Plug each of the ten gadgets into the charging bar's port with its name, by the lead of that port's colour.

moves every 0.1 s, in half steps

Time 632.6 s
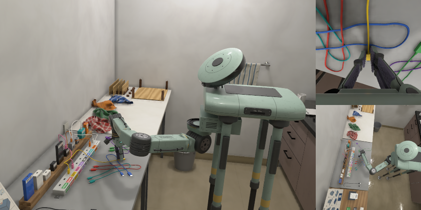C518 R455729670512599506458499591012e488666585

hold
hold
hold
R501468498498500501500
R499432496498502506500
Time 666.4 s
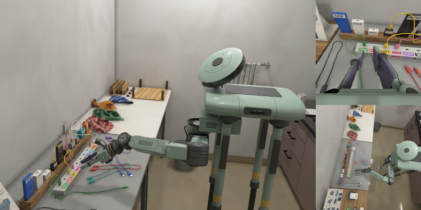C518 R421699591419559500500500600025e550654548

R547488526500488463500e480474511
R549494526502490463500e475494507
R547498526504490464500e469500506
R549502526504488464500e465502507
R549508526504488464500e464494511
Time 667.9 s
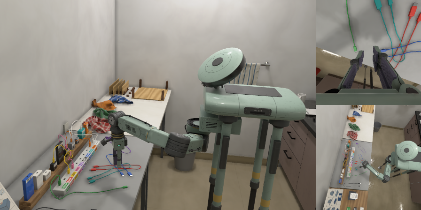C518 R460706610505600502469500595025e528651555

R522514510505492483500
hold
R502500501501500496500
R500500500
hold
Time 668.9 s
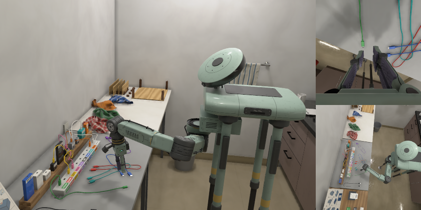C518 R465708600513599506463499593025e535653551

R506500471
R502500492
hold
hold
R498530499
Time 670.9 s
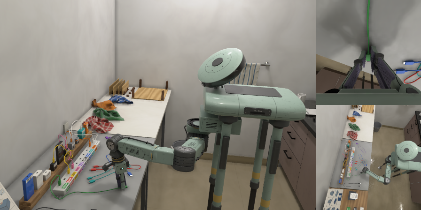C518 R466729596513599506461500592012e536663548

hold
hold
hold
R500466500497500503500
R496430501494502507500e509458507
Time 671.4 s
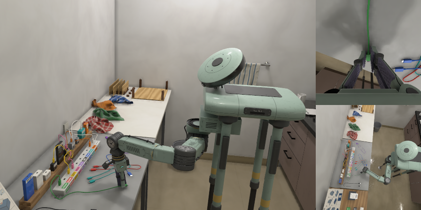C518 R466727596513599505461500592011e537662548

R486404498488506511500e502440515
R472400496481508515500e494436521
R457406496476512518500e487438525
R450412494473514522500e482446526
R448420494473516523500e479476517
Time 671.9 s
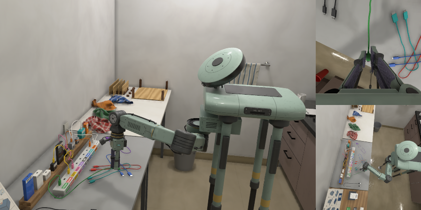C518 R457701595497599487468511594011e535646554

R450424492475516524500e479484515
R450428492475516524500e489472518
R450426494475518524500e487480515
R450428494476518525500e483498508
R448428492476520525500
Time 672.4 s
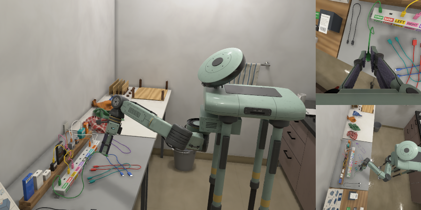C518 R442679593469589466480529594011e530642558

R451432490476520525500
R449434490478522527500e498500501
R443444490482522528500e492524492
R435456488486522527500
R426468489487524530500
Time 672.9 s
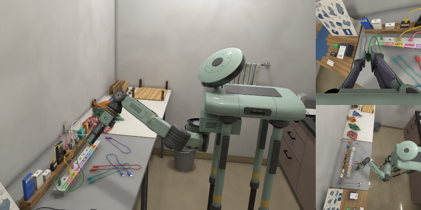C518 R426663590442572461490542590011e528644558

R422478490491526531500
R414492488495526532500
R408502487500524531500e494546484
R406506488500526531500e496544486
R406506486500526531500e491550489
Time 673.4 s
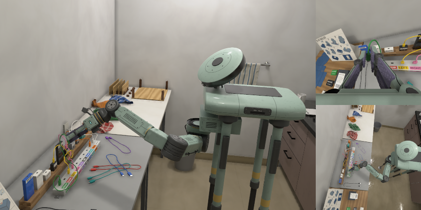C518 R402662587417550475500544590011e526654555

R406508486501526532500e484566489
R404510485503526532500e477572493
R404520485505526533500e473572499
R412534488508524531500e479552502
R429562488513520527500e489538501
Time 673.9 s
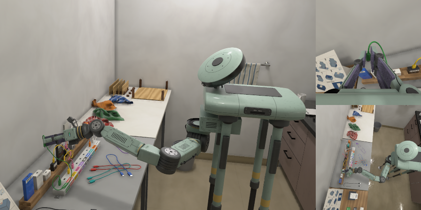C518 R379666584404528495507541591011e520669554

R447586489519516520500e489540501
R466602488528510512500e499560498
R482598489533506507500
R490582485537504502500
R493558479536502498500
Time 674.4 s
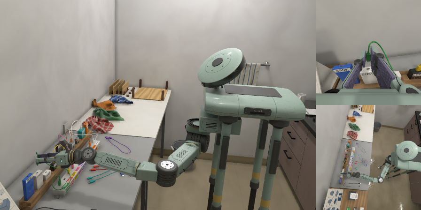C518 R370690580402516510512515598011e519685554

R497536481532500497500
R499522487524500496500
R500512492513500497500
R501502498504500499500
R500500500
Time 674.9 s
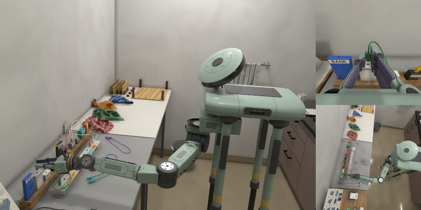C518 R370694577402516512512500599011e519687554

hold
hold
R498506501
R498512501
R498514501
R500512500
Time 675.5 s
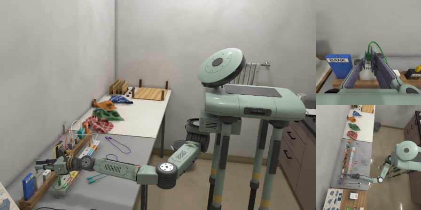C518 R370696578402517512512500599011e519688554

R500512500
R500512500
R500516500
R500522500
R498528499
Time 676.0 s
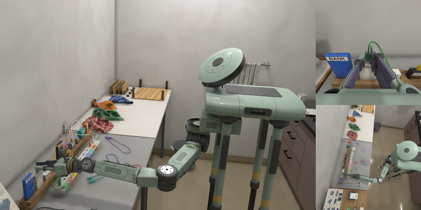C518 R370697578402514512513501599011e519692555

R498532499
R499534502
R498532501
R498534501
hold
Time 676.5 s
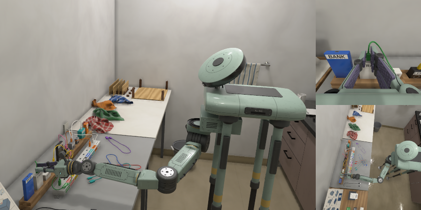C518 R370699577402513512512500599011e519694555

hold
R498516501
R498502501500500492514
R499500502500500494500
R499496502
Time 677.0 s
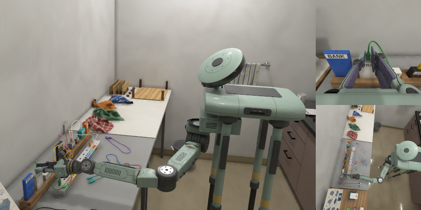C518 R370699578402516512513500599018e519691555

hold
hold
hold
R532492499500498500505
R563486505499496496500e552526477
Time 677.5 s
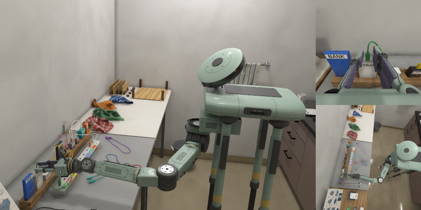C518 R372698578402517512512500599026e521691554

R570482532499490489500
R556482566499484483500
R545482592500478477500
R536482600501474475500
R529484604501472475500
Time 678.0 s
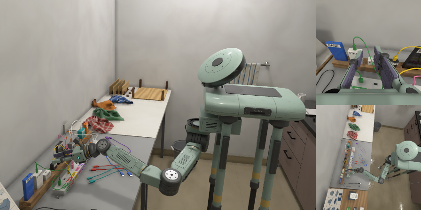C518 R387694594405532496496500600031e522695554

R528486608503472474500
R525488603505470474500
R524490600505470474500
R523496596507470475500
R520500591509470476500
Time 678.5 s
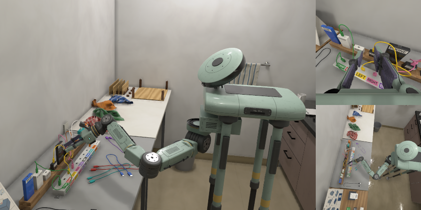C518 R394691621420554474469499595031e498682570

R519502586511470476500
R518504584510470478500
R517508580512470480500e442470594
R517510580514470481500e454458589
R518508576514470481500e466448582
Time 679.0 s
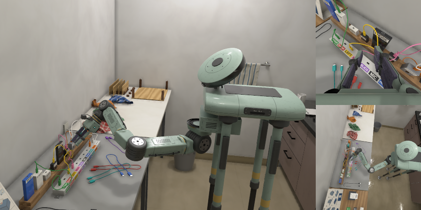C518 R399693644441571461443498582031e481674594

R519508578516470482500e472446584
R518510576518470482500e479450581
R516510575519470485500e483456581
R517508573519470485500e491462574
R517508573520470487500e493466575
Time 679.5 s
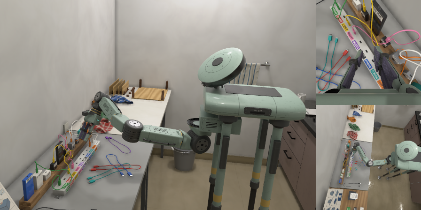C518 R403695664466585460422498562031e476661616

R517510573520470487500e499472568
R519510574522470490500e498478566
R517508571521472491500e498494560
R518510576523470492500e496510559
R519512574523470492500e498514551
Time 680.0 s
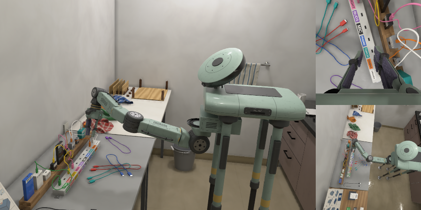C518 R408697684485595471407496537031e475657635

R519512574523470494500
R519510572524470494500
R519510572524470496500
R520512570523470498500
R521512572523470498500
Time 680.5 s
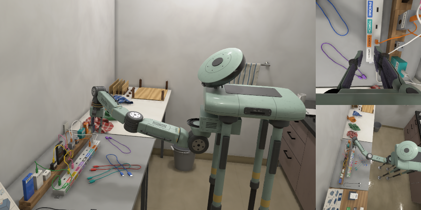C518 R414700704495599490400496508031e475662645

R521512574521470500500e500510521
R521514579519468499500e504508524
R523514581518466501500
R524516584516466501500
R524518584515466500500
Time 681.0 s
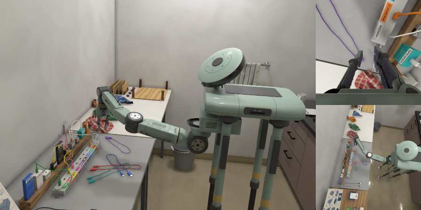C518 R420704726496600506403497476031e476665652

R524518584513466499500
R520514570510470501500
R518510555506476500500e510500530
R510506530504488501500
R503502511502496501500
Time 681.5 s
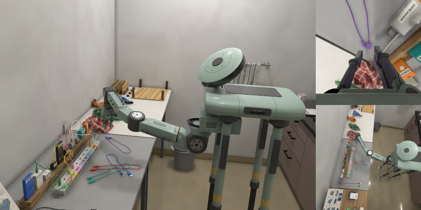C518 R425708743493599512411500454031e478667662

R498500499
hold
hold
hold
R493530510
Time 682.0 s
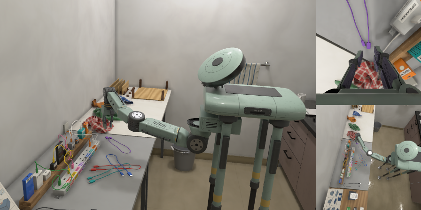C518 R424708743493599513411500454031e478667662

R487560523
R485578531
R484576529
R488564520
R493548510
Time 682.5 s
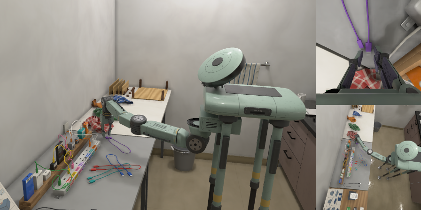C518 R421727749494599512411500454031e481676671

R496524505
R500508500
R506502487
R511502476
R514504471e478502444
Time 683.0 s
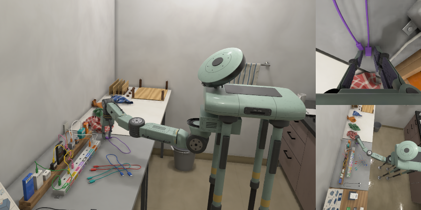C518 R422729747493599513411500454031e479678667

R514504471
R509504482
R504504493500500500470
hold
hold
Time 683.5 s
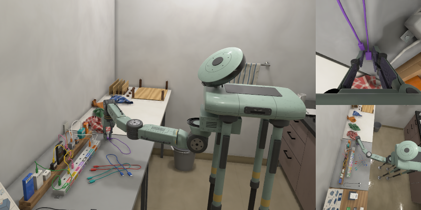C518 R424729744493599513411500454023e476678659

R498504499
hold
hold
hold
hold
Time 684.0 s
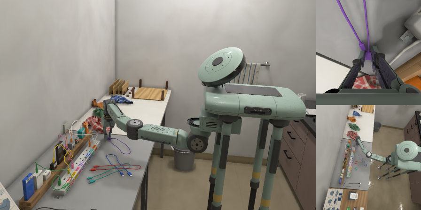C518 R424729743493599513411500454016e476678659

hold
hold
R498470499499508502500
R500436500497516503500
R506416500495526505500
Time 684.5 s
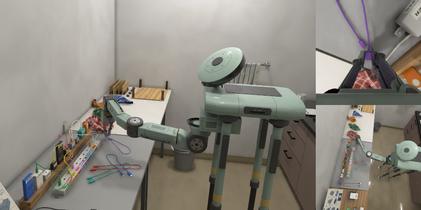C518 R424720743493599512408498461016e476675660

R510420501490532506500
R511430499488534507500
R513438497486534506500e515454521
R513444497486534506500
R515444498487534509500
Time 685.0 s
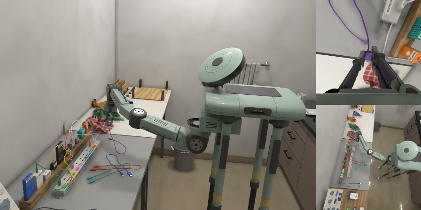C518 R428702743489599504401489493016e480664665

R516450496487534509500
R516450496487534509500
R516450496487534511500
R516450496488534511500
R516452496488532511500
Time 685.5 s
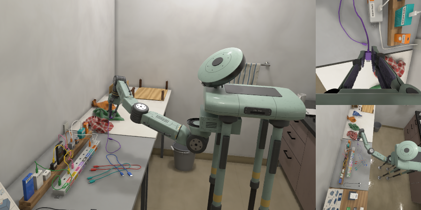C518 R432690742480598498405481524016e482656665

R516452496488532511500e508466492
R516450496488534513500
R514448494488534513500
R514450496487532511500
R514448496487532511500
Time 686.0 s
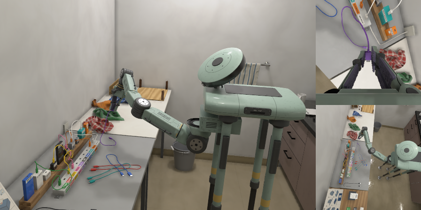C518 R436675740467594495421475556016e484647663

R515450498486532513500
R514448496485532515500
R512448495485532515500e514464487
R511450497485530515500
R511452497485528517500
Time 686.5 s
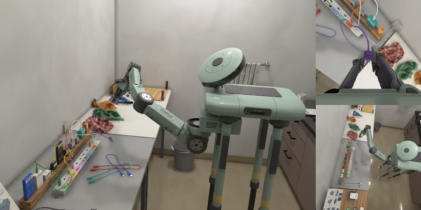C518 R439662739454589494443475578016e487639660

R511456499485526517500
R506472500491516510500
R502490499497506503500
R498500499
hold
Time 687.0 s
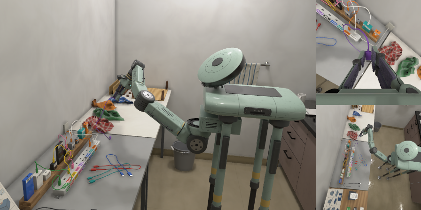C518 R440656739446584495455477586016e488635659

R500500500
R504484499494508507500
R507464498487520515500
R509452496484526520500e503486488
R507450496484528520500e502490486
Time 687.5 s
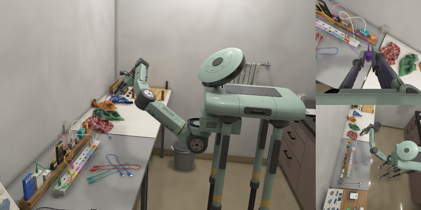C518 R442649739438578495468480593016e489633657

R507452498484528520500e500494485
R507448498486526521500e500494485
R507444498485524523500e497498487
R505440497485526525500e498498485
R504440499485526525500e496500486
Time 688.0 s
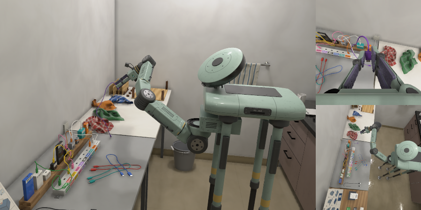C518 R444633738422562504499492600016e489632653

R502438499487524525500e498498485
R502436499487524525500e496500484
R502436499487522525500e493508488
R501438498487522525500e489512488
R501442496489522524500e488512484
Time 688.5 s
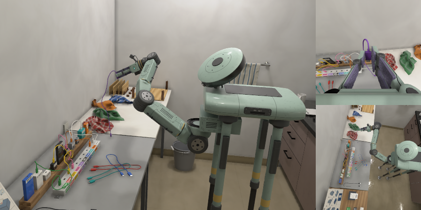C518 R444616737411544516521507598016e488633650

R508440479490516522500e491508479
R515438461490510520500e499494466
R523442446488510520500
R529446435485510523500
R531458426488510521500
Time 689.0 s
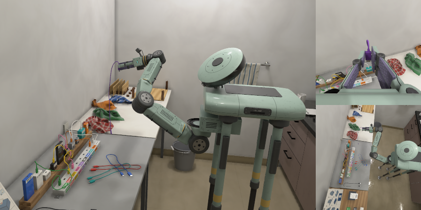C518 R450600724406527522529523593016e487631638

R534466418488508520500
R539476407489506516500
R542484402490502512500
R544498396489500509500e512506412
R541510397490498507500e515512409
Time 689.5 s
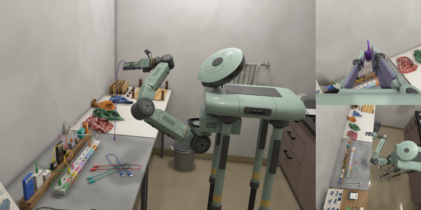C518 R461596699404516525529536589016e488632615

R540522401493498504500e513520418
R538530409494496500500e517518424
R532538422495492496500e534502422
R530548432496492493500e550492420
R525556441496492491500e553494422
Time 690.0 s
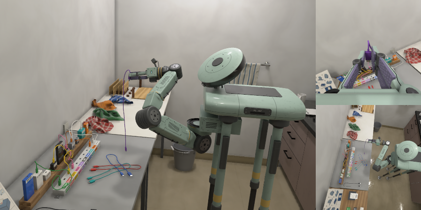C518 R471606677404518520525540588016e496635592

R520564450496494491500e544504433
R513582468496492484500e539498449
R503598488496490476500e526492474
R493608496497490474500e504504495
R485612496497490472500e486520498
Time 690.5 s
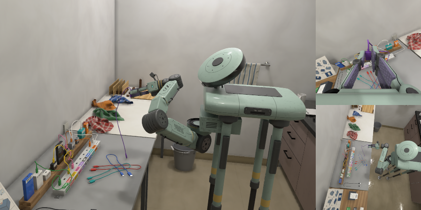C518 R473627671406532512525539589016e504635581

R463602483498488477500
R442582469501488484500
R425562458502492492500
R412546452502492499500
R406536449503494503500
